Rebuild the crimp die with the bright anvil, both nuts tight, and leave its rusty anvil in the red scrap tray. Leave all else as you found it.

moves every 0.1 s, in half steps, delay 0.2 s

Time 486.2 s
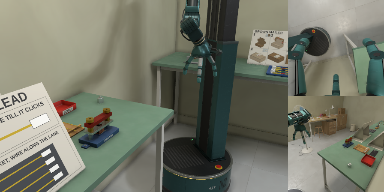C520 R568590566500600500405500470148t500416653i573542653m427542653e564532625

hold
R508500502t500506500i495497500m505497500
R522500501500496502500t500512500i490494500m510494500
R544500502498494502500t500511500i490494500m510494500
R570502504498490504500t500509500i491495500m509495500
R588502506498488504500t500506500i491495500m509495500
R596502507498486504500t500505500i491495500m509495500
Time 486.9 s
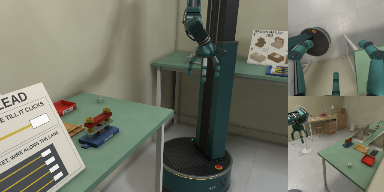C520 R577590566498600499406498466126t500428653i562536653m438536653e569533626

R598502507498486504500t500505500i491495500m509495500
R598502507498486504500t500507500i491495500m509495500
R594502505498488504500t500508500i490495500m510495500
R592502505498488502500t500508500i490494500m510494500
R574502504498490502500t500508500i490494500m510494500
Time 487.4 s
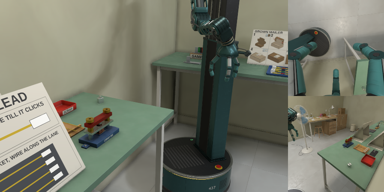C520 R603590568493600497411493455099t500438653i548528653m452528653e580533626

R550500503498492500500t500508500i490494500m510494500
R526500503498496500500t500508500i491495500m509495500
Rt500508500i495497500m505497500
Rt500511500i496498500m504498500
Rt500504499i498499499m502499499
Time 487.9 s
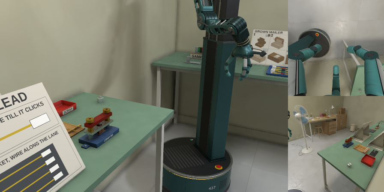C520 R616591568492600495414490450070t500451653i535520653m465520653e585531625

Rt500512497i483490494m517490494
Rt500503500i499500500m501500500
Rt500509499i491495498m509495498 B500500498
Rt500500501i508505502m492505502 B499500494
B498500488
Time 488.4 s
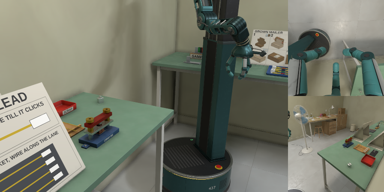C520 R615591568492600495414491450051t500462652i528516651m472516651e585532625

B496500482
Ri503502501m497502501 B495500477
B494500471
R500500500 B494500466
B492500460
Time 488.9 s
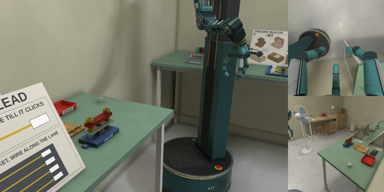C520 R610591567492600496411491456060t500462652i533519652m467519652e584532626

B491500455
B490500450
B490501445
B488501441
B487501437
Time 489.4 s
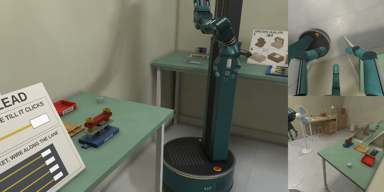C520 R596591567491600497404491472060t500462652i533519653m467519653e581532629

R498500500 B487501434
B487501430
B486501427
B485501423
B484501421
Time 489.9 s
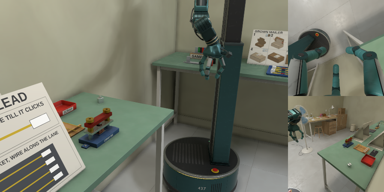C520 R576591570491600500400491497060t500462652i533519653m467519653e577532635

B484501419
B483501417
B483501415
B483502414
B483502413
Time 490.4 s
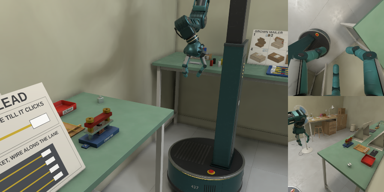C520 R555591581491600502404491528060t500462652i533519653m467519653e576532642

B483502414
B483502415
B484502415
B484502416
B484502418
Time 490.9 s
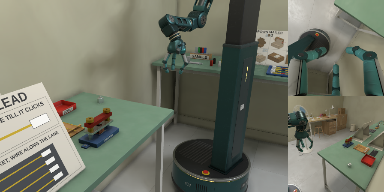C520 R537591599492600505418491557060t500462652i533519653m467519653e576532650

B484502419
B484502421
B485502424
B485501427
B486501429
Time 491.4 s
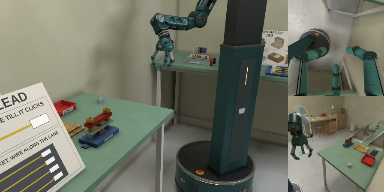C520 R526591620494600507439491579060t500462652i533519653m467519653e579532657

B487501432
B488501436
B488501440
B489501444
B490501449
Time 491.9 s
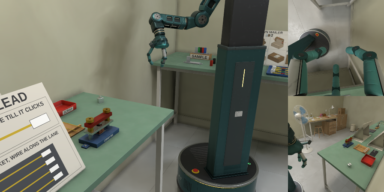C520 R523591639496600508461491592060t500462652i533519653m467519653e583532662

R500500498 B492501454
B492501459
B493501464
B494501469
B496501475
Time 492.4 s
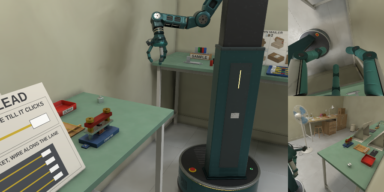C520 R523591652498600509477491597060t500462652i533519653m467519653e586531664

B497501481
B498501486
R500500498 B498501491
hold
B497501498
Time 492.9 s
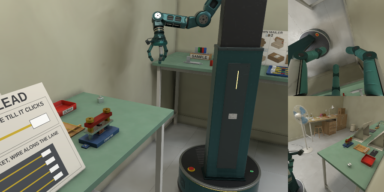C520 R523591657498600509483491598060t500462652i533519653m467519653e587531665

B492501497
B486501496
B481501496
B477501496
B472501496
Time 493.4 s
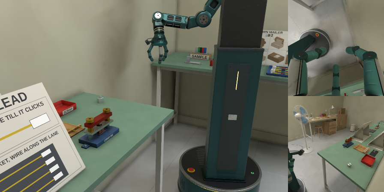C520 R523591655499600509486491599060t500462652i533519653m467519653e587531661

B467501495
R500500500 B462500493
B458500492
B454500489
B451500486
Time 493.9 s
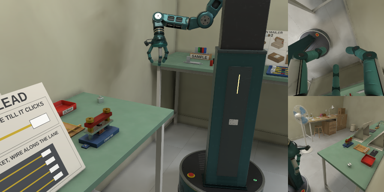C520 R522591641499600509491491599060t500462652i533519653m467519653e587531644

B447500485
B443500483
B440500480
B437500478
B434501476
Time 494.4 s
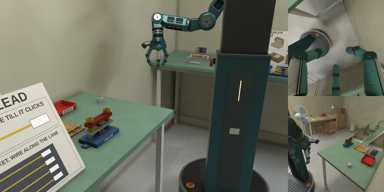C520 R519591620500600509498491600060t500462652i533519653m467519653e584531618

B432501474
R500500500 B430501474
B429501473
B427501471
R500500500 B426501471
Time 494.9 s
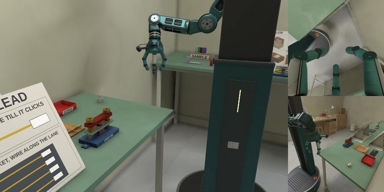C520 R513591593501600509507491599060t500462652i533519653m467519653e577532586

B425502470
B425502469
B425502471
B425502471
B425502471
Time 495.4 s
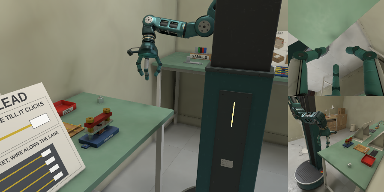C520 R504591566502600509518491598060t500462652i533519653m467519653e567532551

B426502472
B428502473
B430502473
B431502474
B434502475
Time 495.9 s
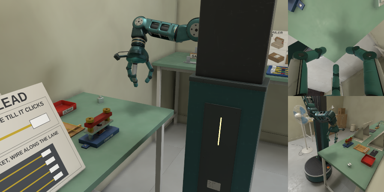C520 R493591540503600509529491595060t500462652i533519653m467519653e553532519

B436501476
B439501477
B442501477
B445501478
B449501481
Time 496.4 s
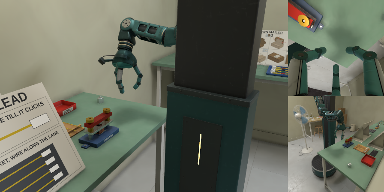C520 R480591519503600509537491592060t500462652i533519653m467519653e539532493

B453501482
B457501483
B461501485
B465501488
R500500500 B470501490
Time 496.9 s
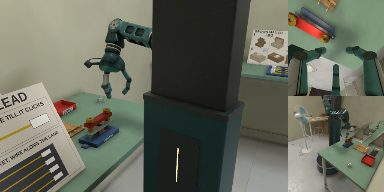C520 R470591504504600508543491590060t500462652i533519653m467519653e527532474

B475500491
B481500493
B485500494
B490500495
B495500497
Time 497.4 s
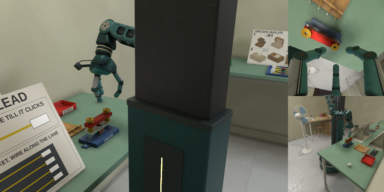C520 R464591497504600508546491588060t500462652i533519653m467519653e520532465

hold
hold
hold
hold
hold
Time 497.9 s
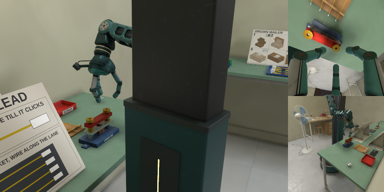C520 R464591496504600508546491588060t500462652i533519653m467519653e519532464

R498500500
R496500508
R493500514500502500500
R491500518
R491500518
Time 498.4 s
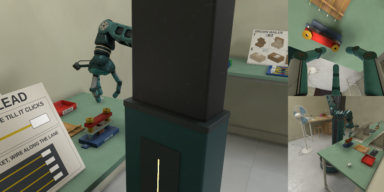C520 R463591498504600508547491588060t500462652i533519653m467519653e518531465

hold
R498498502
hold
hold
hold
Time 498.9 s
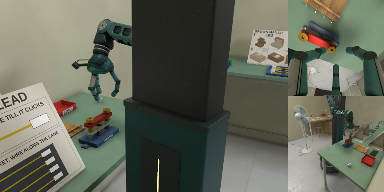C520 R461591500504600508547491588060t500462652i533519653m467519653e517529467

R500500500
Re500514500
Re500522500
R500500500
Re500508502
hold
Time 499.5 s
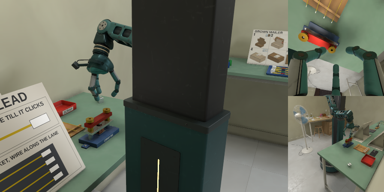C520 R461591500504600508547491588060t500462652i533519653m467519653e517532467

R502500500498502500500
hold
R500500500500500500500
R500502500t500502500i497499500m503499500
R504514496500500502500t500508500i493496500m507496500
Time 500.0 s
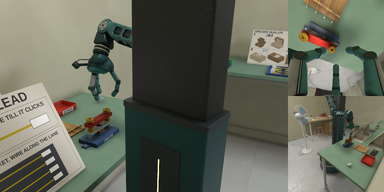C520 R462591500504600507548492587060t500462652i533519653m467519653e517533467

R510530493496500502500t500511500i489494500m511494500
R513550489494500502500t500511500i489494500m511494500
R513560487494500504500t500511500i489494500m511494500
R511554489t500508501
R506536496t500510497i486492494m514492494
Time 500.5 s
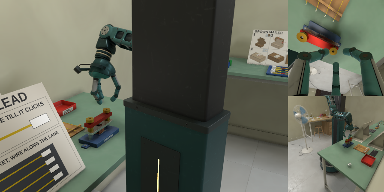C520 R463599498503600505548495588036t500474652i523513653m477513653e519534467

R500518498t500501500i498499500m502499500
R500508500t500509497i491495496m509495496
Rt500523488i474485483m527484482
Rt500536477i459476463m541476463
Rt500539472i456475456m545474455
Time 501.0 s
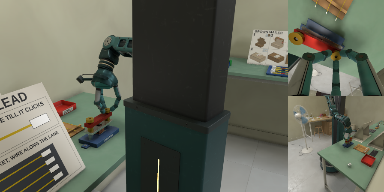C520 R464605497501600504548496588024t500480652i517510652m482510652e519534467

R502504500
Rt500537473i457475458
R504502500500496500500m545474455
R504502500500484500500t500536474
R504502500500468500500
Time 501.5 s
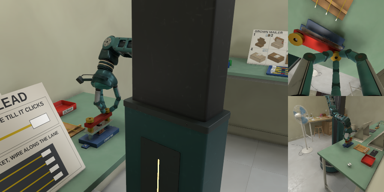C520 R464605497501600504548496588021t500482651i516509651m483510652e519534467

R504502500500438498500
R504502502500410498500
R504502502500396498500
R502502502500394500500
R502502502500394498500
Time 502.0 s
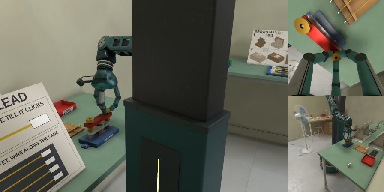C520 R464605497499600504496496600021t500482651i515509651m483510652e510527471

R502502504500394498500
R502502504500394498500
R500502504500394498500
R500502504500394500500i457477458
R500502504500394500500i457477458
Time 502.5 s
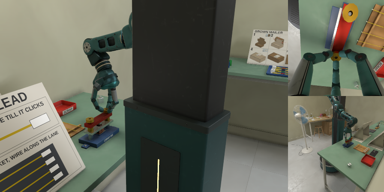C520 R464605497496600502415496553021t500482651i515509651m483510652e501521471

R498502502502394500500i457477458
R496502502502394500500i457477458
R496502502502394500500i457477458
R496502502502394500500i457477458
R496502500502394502500i457477458
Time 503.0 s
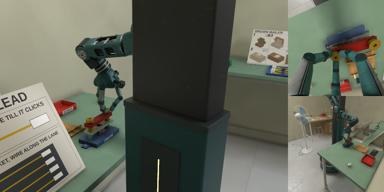C520 R465605497497600497409496459021t500482651i515509651m483510652e507530460

R496502500500394502500i457477458
R496502500500392500500i457477458m545474454
R496502498500392500500i457477458
R496502498500394502500i456477458m545474455
R498502496500394502500i456477458
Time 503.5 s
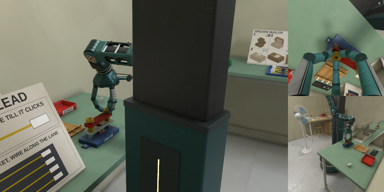C520 R465605498501600495484496401021t500482651i515509651m483510651e521539452

R498502496500396502500i456477458
R498502496500402502500i456478458m545474454
R498502496500436502500i456478458
Ri456478458m545474455
R500502496500496502500t499536475i456478458
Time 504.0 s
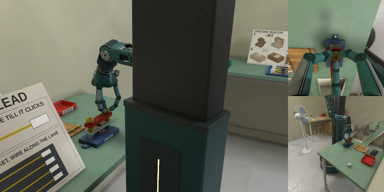C520 R464605498504600497568496427021t500482651i515509651m483510651e530542451

R500502498i456478458
Ri456478458m545474454
Rt499530481i462481469m540478467
Rt500512494i483492491m518490491
R500500496t500499500i500500501m500500501
R500500498500512500500t500499500i501500500m499500500
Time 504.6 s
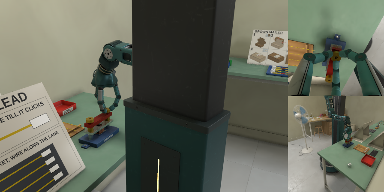C520 R464605498503600498572497430021t500482651i516509651m482510652e530542450

R500502498500530500500t500499500i501500500m499501500
R500502498498560500500t500499499i501501499m499501499
R500500498498590500500t500496499i504503499m496502499
R498500498500606500500t500492500i507504500m494504500
R498500500502610500500t500491501
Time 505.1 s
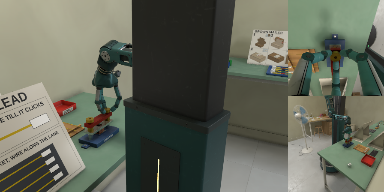C520 R465605497502600496537495407029t500477651i519511651m480512652e527542450

R498498500502612500500t500495501m497502501
R498498500500612498500t500499501
R498498500500612498500
R498498500500612500500
R500500500500612500500
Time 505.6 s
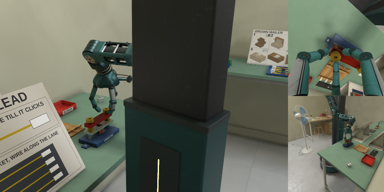C520 R464605497498600497439496421042t500470652i525514652m475515653e513535456

R500500500498612500500
R500498500498612500500
R500498502498612500500
R500498502498612500500
R500500500498612500500
